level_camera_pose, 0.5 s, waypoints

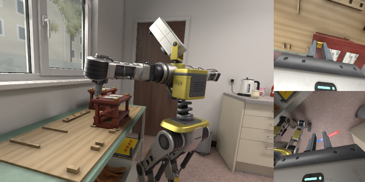R 405 116 1229, -1 100 0, 56 0 83, 22. L -238 135 804, -17 98 4, 24 0 97, 20. Base. Camera 357, 1 13 99, 100 -5 0
R601529557499600500556500583022 L440534451483598504524500597020 B500500500

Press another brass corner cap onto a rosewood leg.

L440535451483598504524500597000
